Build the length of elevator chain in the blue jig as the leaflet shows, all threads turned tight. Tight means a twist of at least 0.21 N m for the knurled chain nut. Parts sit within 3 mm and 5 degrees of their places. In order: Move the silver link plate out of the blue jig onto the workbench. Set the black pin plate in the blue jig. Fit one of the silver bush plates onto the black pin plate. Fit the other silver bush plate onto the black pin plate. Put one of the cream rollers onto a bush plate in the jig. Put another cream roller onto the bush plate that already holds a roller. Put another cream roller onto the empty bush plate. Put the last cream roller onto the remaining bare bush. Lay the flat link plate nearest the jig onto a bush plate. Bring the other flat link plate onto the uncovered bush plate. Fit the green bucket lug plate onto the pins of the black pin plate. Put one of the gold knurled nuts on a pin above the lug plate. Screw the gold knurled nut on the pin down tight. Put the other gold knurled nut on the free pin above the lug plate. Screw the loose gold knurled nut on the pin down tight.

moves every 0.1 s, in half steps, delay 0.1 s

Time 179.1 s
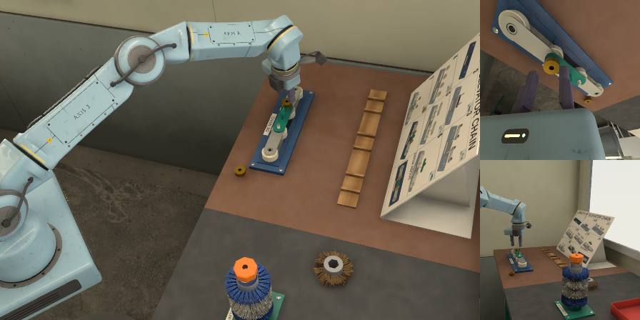C548 R507743511504600502558499419035e432681477

R500500498495494508500
hold
hold
hold
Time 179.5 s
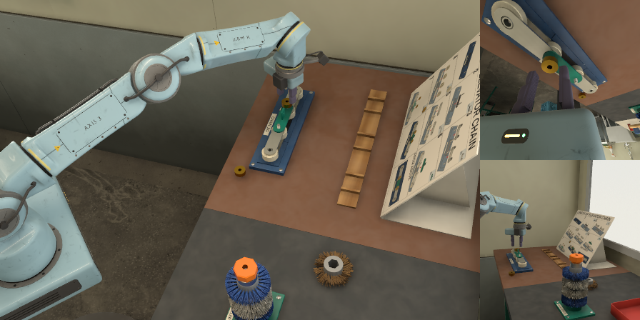C548 R507743511499600499561500421035e435685474

R500514500
R498524500
R498524502
R498518504
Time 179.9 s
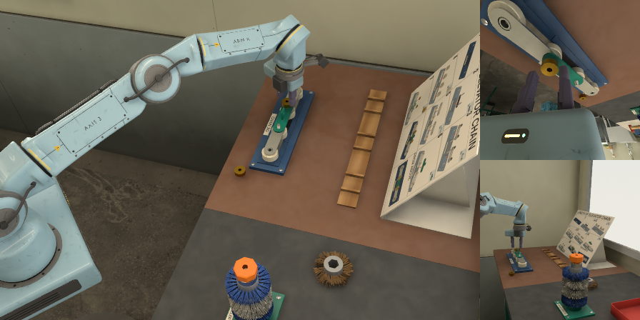C548 R507747511499600499561500421035e435686475

hold
hold
R500500500
hold
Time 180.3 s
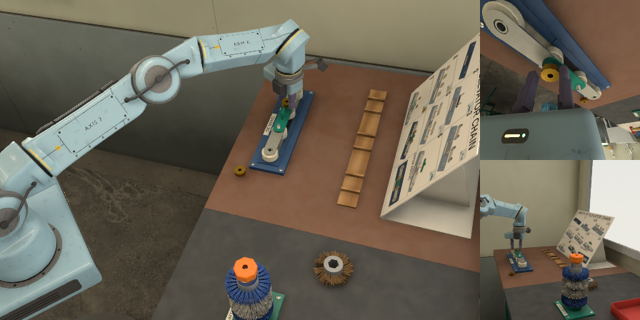C548 R507748511499600499561500421035e435687475

R500500500500500500465
hold
hold
hold
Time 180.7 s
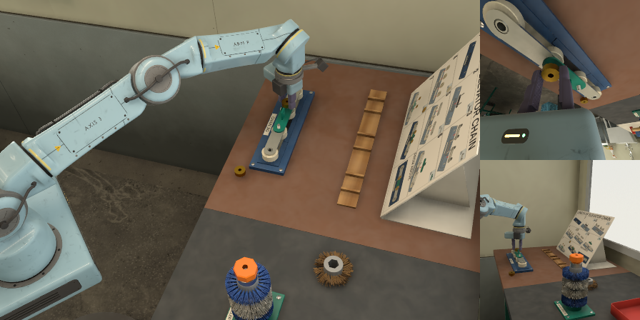C548 R507748511499600499561500421026e434687476

R500500500500506500500
R496500498500542500500
R492502495500582500500
R490502497500600500500
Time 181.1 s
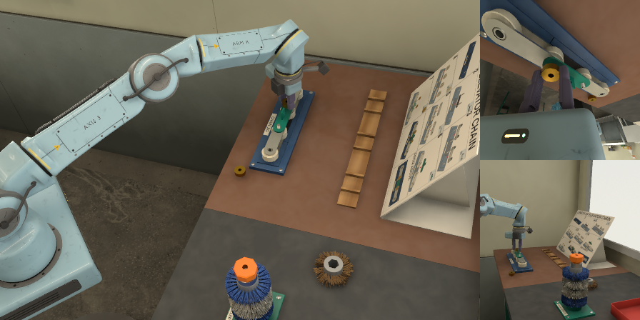C548 R506748511499600499534499406026e433685477

R488502499500602500500
R488502501500602500500
R488502503502602500500
R489502505502602500500
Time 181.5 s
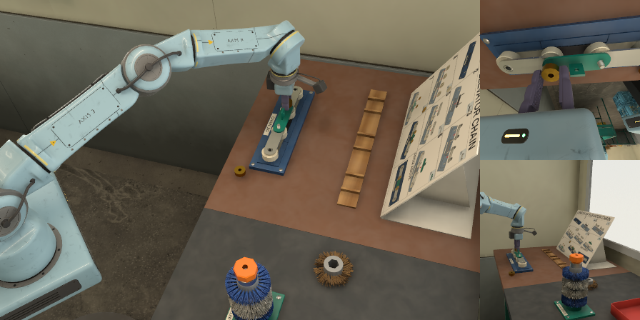C548 R504748511499600499468499405026e430683479

R491502507500600500500
R493502507500598500500
R493502509500596500500
R495502510500596500500
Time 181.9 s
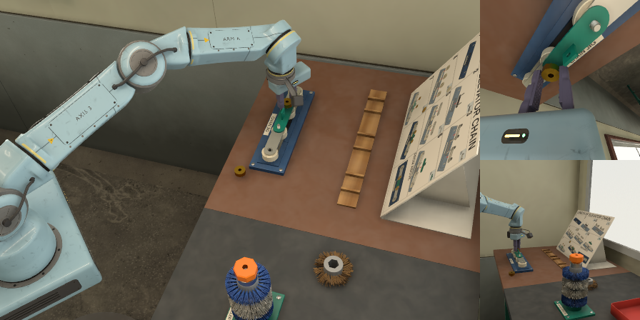C548 R502749512500600500408500461026e427683482

R497502510500594500500
R501502510500592500500
R503502510500590500500
R503502508500576500500
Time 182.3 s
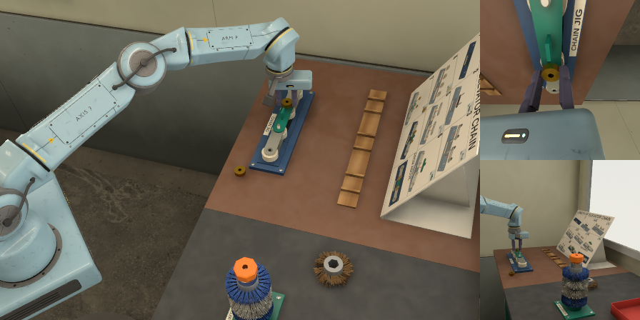C548 R502749514500600500402500522026e427684483

R502502504500540500500
R500502502500512500500
R500502500
hold
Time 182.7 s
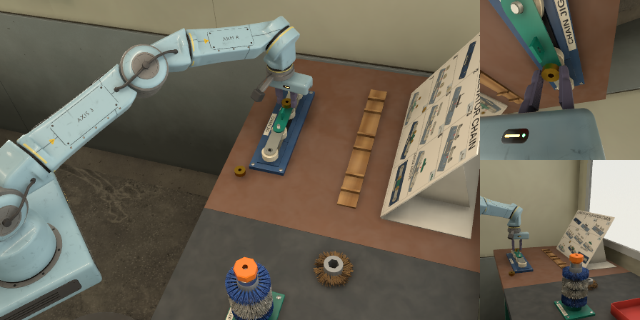C548 R502749515500600500412500547026e428686482

R500502500500500500510
R500502500500500500508
hold
hold
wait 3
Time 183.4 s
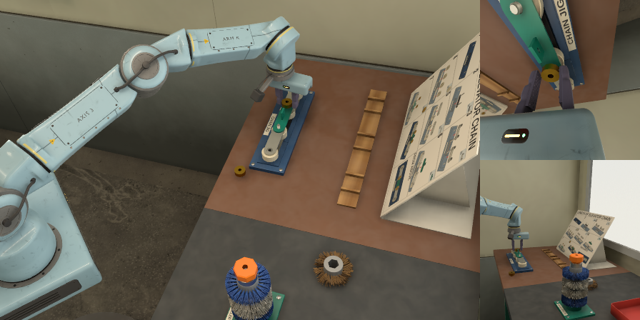C548 R502749515500600499412500547034e428686482

hold
R500492500500488500500
R496476498500464500500
R495468493500440500500
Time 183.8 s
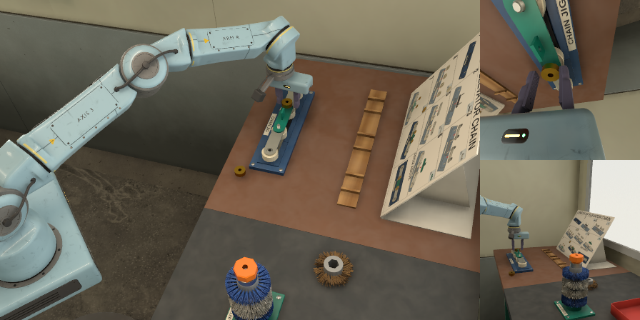C548 R502747515500600500407500536034e428684482

R495480489500422500500
R499496488500412500500e498480496
R501500488500408500500e503482492
R503500488500406500500
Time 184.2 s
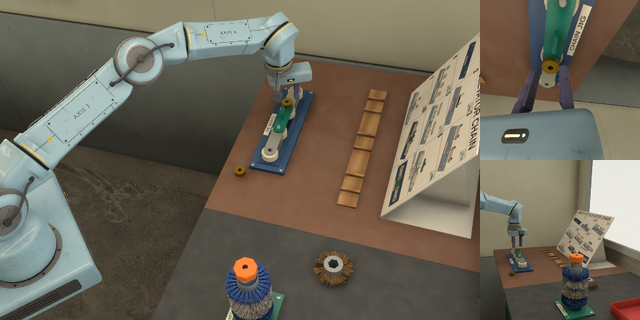C548 R501744513499600500402499481034e427680482

R507500491500404500500
R509502489500400500500
R511500489500398500500
R511500493500396500500
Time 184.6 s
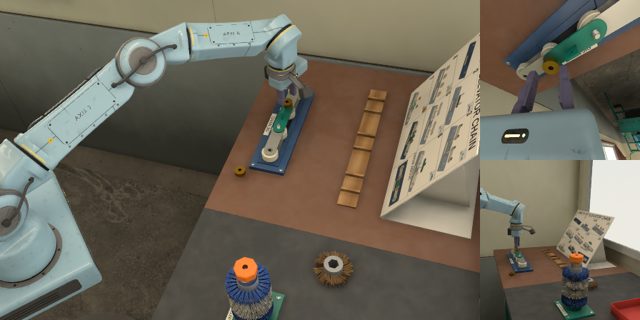C548 R503744510499600500447499415034e429679479

R513500495500394500500
R514500500500394500500
R516500502500390500500
R514500504500388500500
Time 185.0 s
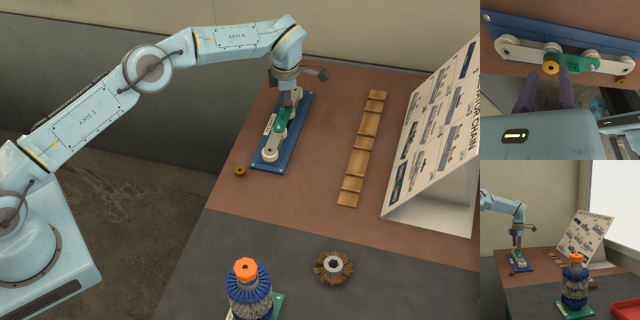C548 R505744510499600499514499401034e432681477

R513502505500386500500
R511508509500400500500
R507516509500418502500
R501520506500450502500
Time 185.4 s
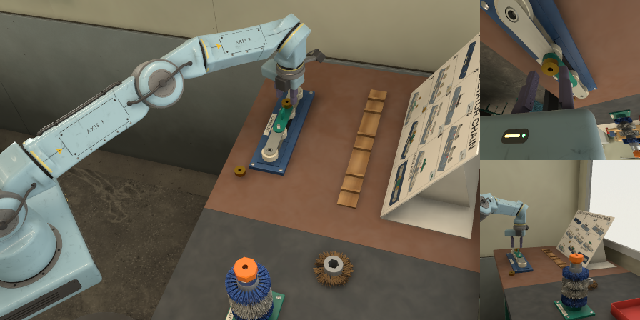C548 R508745512499600499581500441034e436687473

R500520502500482500500
R498512502
hold
hold
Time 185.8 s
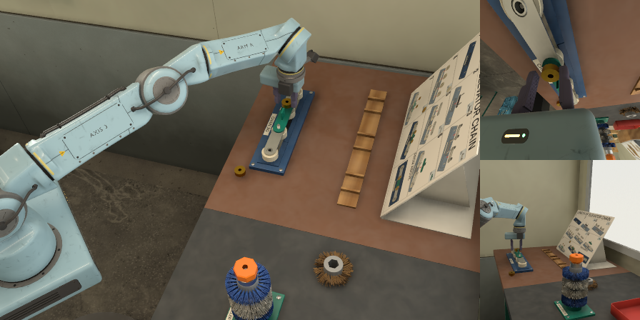C548 R508749512499600499588500453034e438691473

hold
R500500500500500500466
hold
hold
hold
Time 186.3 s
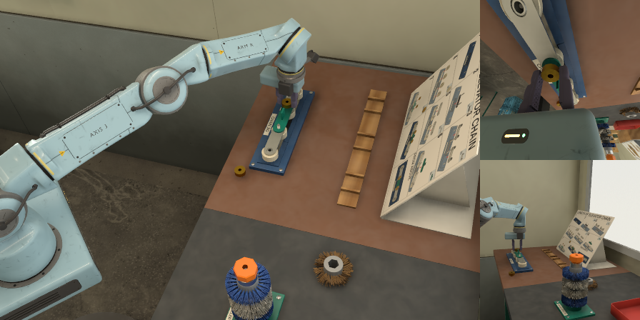C548 R508749512499600499588500453027e438691472

R500500500500502500500
R498500498500536500500
R495502493500578500500
R493502493500598500500
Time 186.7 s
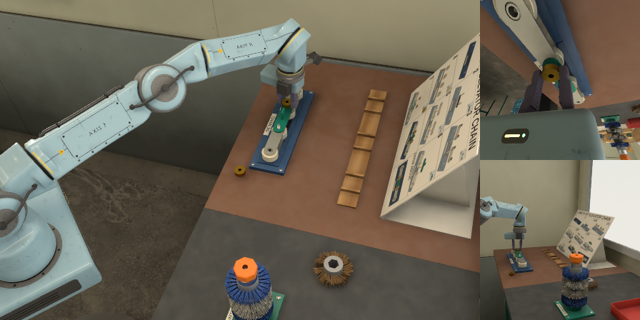C548 R507749511499600499572500430026e436689474

R491502493500602500500
R489502495502604500500
R488502497500604500500
R488502501500602500500
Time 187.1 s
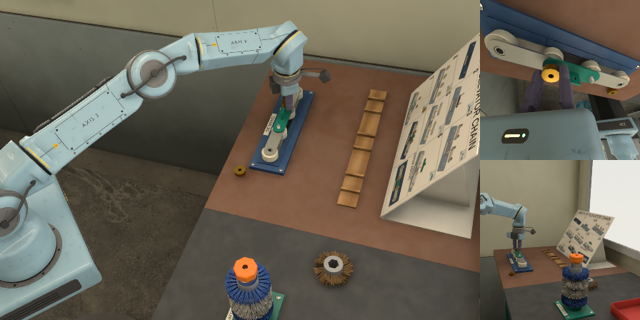C548 R505749510499600499512499401026e433685477

R488502503500604500500
R489502505500602500500
R489502507500598500500
R491502507500598500500
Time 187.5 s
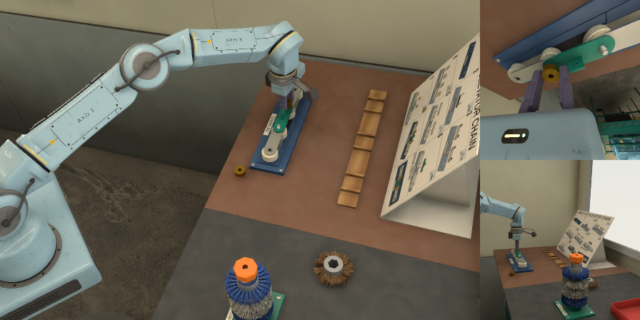C548 R503749511499600499432499427026e429682481

R493502509500598500500
R495502510500596500500
R497502512500594500500
R499502512500592500500
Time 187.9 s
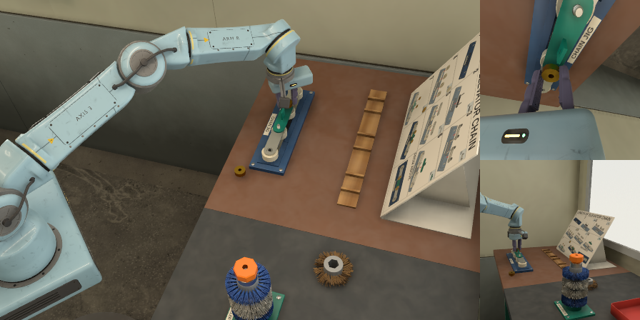C548 R502749513499600499400499491026e428683482

R501502512500594500500
R503502510500582500500
R501502506500548500500
hold
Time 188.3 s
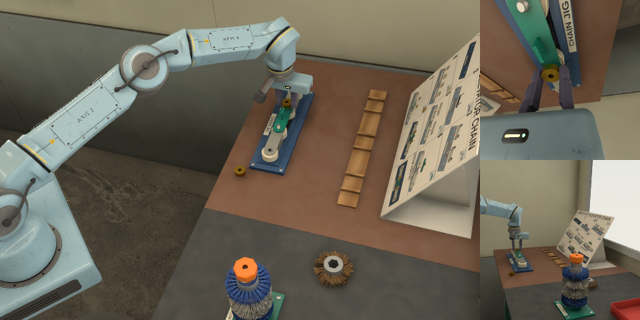C548 R502749515499600499410500544026e428685482

hold
R500500500500500500510
R500500500500500500508
hold
